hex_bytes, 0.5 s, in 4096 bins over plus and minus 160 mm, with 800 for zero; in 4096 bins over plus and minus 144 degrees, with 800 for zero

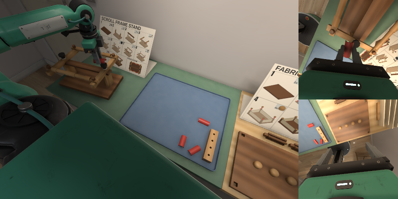R 500 262 62, 0 100 0, 80 0 -60, 110. L -248 412 557, 0 100 1, 3 -1 100, 25. Base. Head 37 53. Camera 649, 0 80 60, 100 0 0

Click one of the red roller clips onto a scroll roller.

800800800800800800000CBE6178A18017FD8C6FDC800800800800800
